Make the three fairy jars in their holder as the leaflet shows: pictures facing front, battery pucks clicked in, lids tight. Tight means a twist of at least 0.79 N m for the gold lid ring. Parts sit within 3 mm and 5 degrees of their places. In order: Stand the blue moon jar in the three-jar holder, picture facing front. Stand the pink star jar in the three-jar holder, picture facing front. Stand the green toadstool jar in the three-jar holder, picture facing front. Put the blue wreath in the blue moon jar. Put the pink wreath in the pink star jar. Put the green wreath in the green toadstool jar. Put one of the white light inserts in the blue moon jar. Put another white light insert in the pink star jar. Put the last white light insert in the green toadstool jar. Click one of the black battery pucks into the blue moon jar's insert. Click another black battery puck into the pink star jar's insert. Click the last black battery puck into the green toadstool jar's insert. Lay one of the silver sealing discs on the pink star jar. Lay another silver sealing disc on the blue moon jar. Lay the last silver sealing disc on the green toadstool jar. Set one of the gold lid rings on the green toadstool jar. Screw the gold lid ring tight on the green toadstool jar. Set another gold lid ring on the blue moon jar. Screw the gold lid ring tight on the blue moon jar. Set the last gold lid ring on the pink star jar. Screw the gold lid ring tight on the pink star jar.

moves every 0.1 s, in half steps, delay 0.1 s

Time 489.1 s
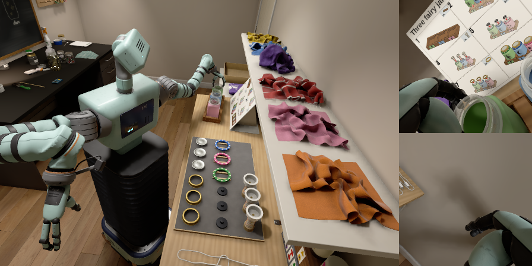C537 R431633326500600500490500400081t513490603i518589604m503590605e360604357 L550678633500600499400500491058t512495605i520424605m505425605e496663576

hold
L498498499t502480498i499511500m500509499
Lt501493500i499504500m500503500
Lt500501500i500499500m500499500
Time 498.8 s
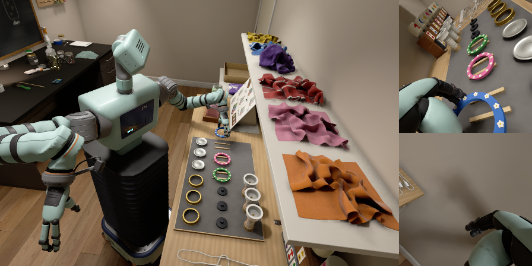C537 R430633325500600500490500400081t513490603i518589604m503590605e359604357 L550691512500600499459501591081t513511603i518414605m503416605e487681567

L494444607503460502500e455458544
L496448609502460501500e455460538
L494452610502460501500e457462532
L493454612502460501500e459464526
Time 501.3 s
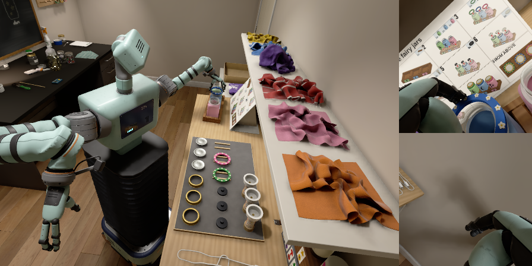C537 R430633325500600500490500400081t513490603i518589604m503590605e360604357 L546674604502599489400502503081t512511603i517415605m503416605e467666581

L498518499
L498518499500500500500i500499500m501508501
L500514500
L500506500
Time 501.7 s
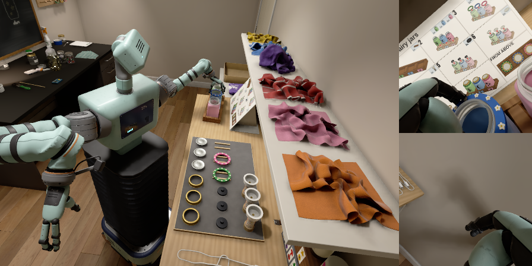C537 R430633325500600500490500400081t513490603i518589604m503590605e360604357 L546678604502599486400502503081t512512603i517415605m503417605e467668580

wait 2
Lt500495501m500505500
Lt500501500m500501500
Li500499500m500499500
Lt500502499i500498499m500499500
Lt500501500i500497499m500497500
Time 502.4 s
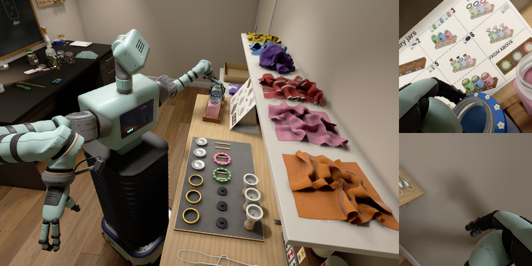C537 R430633325500600500490500400081t513490603i518589604m503590605e360604357 L546679604502599486400502503081t512513602i517413605m504415605e467669580

Lt500502499i500496498m500497500
Lt500506497i500489494m500491497
Li501491495m500491496
Lt501503498i501493496
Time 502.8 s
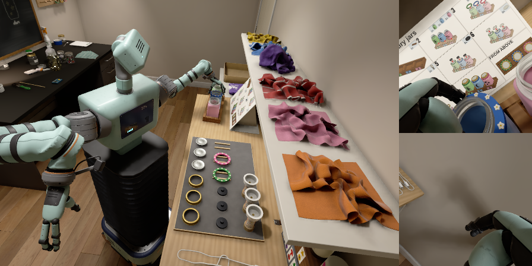C537 R430633325500600500490500400081t513490603i518589604m503590605e360604357 L546679604502599486400502503081t512515601i517411604m503411605e467669580

hold
Lt500499500i500497498
Lt500499500i500497498m500499500
L497490500504500501500i500497498
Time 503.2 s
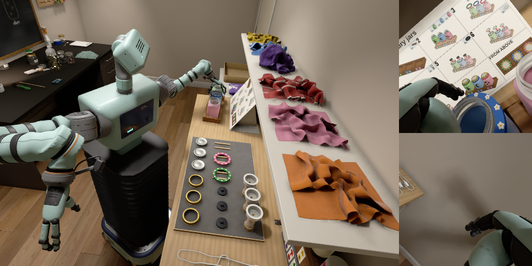C537 R430633325500600500490500400081t513490603i518589604m503590605e360604357 L546679604502599486400502503081t513518599i518407603m503404602e467669580

L495474503512500501500i500497498e499492504
L493464499516506502500
L496460489518516504500
L499464463515528504500
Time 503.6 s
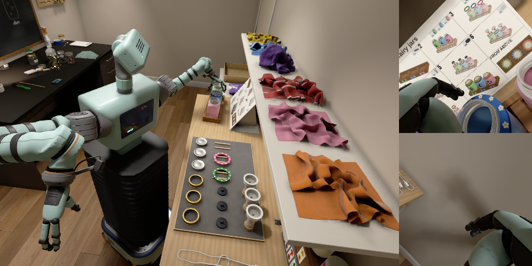C537 R430633325500600500490500400081t513490603i518589604m503590605e360604357 L545674604500600496400500507081t513517599i517407603m503403602e466667581

L500472429508540503500
L498482402502546504500e498488506
L497490385499544504500e502496501
L498496376499544504500e504498501
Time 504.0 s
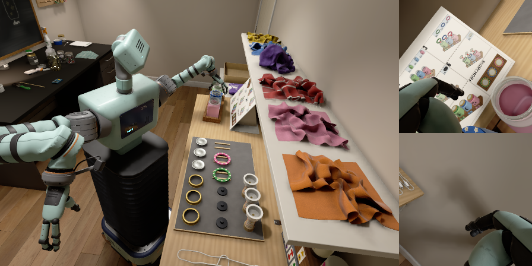C537 R430633325500600500490500400081t513490603i518589604m503590605e360604357 L545669588497600503407496536081t513517599i517407603m503403602e466662583

L498502374499544504500e513502500
L498508374499542502500e521508496
L500514375497542500500e529512492
L500518378497542500500e537518489
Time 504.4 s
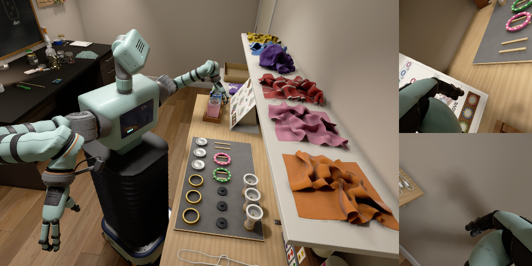C537 R430633325500600500490500400081t513490603i518589604m503590605e360604357 L545671560496600505423493563081t513517599i517407603m503403602e468663583

L501522379496540499500e545522485
L501526379496542499500e552524480
L501530379496542499500e558526475
L503530380494540498500e562530467
